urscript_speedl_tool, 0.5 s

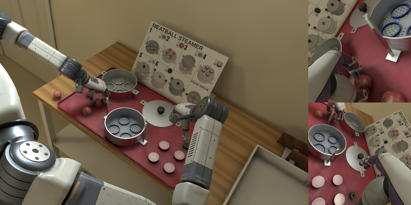R 181 744 620, 0 100 0, -33 0 94, 96, tips 15 -12 123, 23 106 124, 6 106 125, -10 40 66, -21 39 60. L -142 923 888, -1 100 0, -94 0 -33, 25, tips 16 -29 124, 23 -68 125, 6 -69 125, -10 -40 64, -21 -39 57. Base. Camera 952, 9 71 70, 99 -12 0

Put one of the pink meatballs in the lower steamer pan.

speedl(in_tool([0.000, 0.000, 0.000, 0.00, 0.00, 0.00]), a=5) # right
rq_move(0) # right
set_thumb([0.000, 0.000, 0.000]) # right
set_index([0.000, 0.000, 0.000]) # right
set_middle([0.000, 0.000, 0.000]) # right
set_ring([0.000, 0.000, 0.000]) # right
set_little([0.000, 0.000, 0.000]) # right
speedl(in_tool([0.044, -0.016, -0.175, 0.00, 0.00, 0.04]), a=5) # left
rq_move(229) # left
set_thumb([-0.001, 0.009, 0.003]) # left
set_index([0.000, 0.000, 0.000]) # left
set_middle([0.000, 0.002, 0.001]) # left
set_ring([-0.002, -0.002, -0.008]) # left
set_little([-0.002, -0.004, -0.006]) # left
set_base([0.000, 0.000, 0.000])
